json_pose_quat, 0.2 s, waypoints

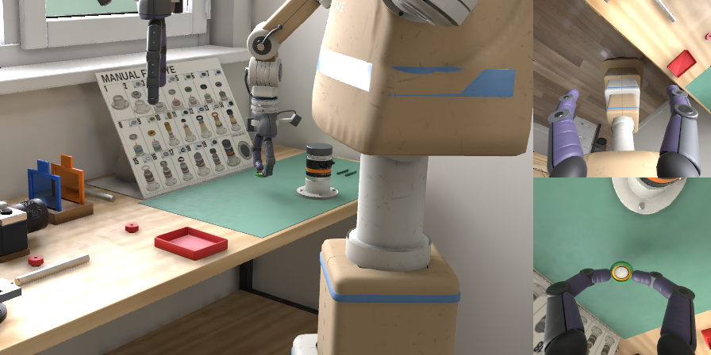R 156 -672 44, 0 -1 -100, -23 97 0, 27, tips 0 -23 130, 0 21 130. L 347 -13 351, 0 0 -100, 0 -100 0, 126, tips 0 75 146, 0 -74 147. Base. Camera 260 1179 546, -6 -96 -26, -100 5 3
{"right": {"position": [0.156, -0.672, 0.044], "rotation": [0.002, 0.117, -0.993, 0.002], "gripper": 0.027, "thumb": [0.000, -0.023, 0.130], "index": [0.000, 0.021, 0.130]}, "left": {"position": [0.347, -0.013, 0.351], "rotation": [0.001, -1.000, 0.000, 0.001], "gripper": 0.126, "thumb": [0.000, 0.075, 0.146], "index": [0.000, -0.074, 0.147]}, "base": [0.000, 0.000, 0.000]}

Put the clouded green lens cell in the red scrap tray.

{"right": {"position": [0.171, -0.634, 0.054], "rotation": [-0.001, 0.118, -0.993, 0.000], "gripper": 0.013, "thumb": [0.000, -0.020, 0.129], "index": [0.000, 0.016, 0.128]}, "left": {"position": [0.347, -0.013, 0.352], "rotation": [0.000, -1.000, 0.000, 0.000]}, "base": [0.001, 0.000, 0.001]}
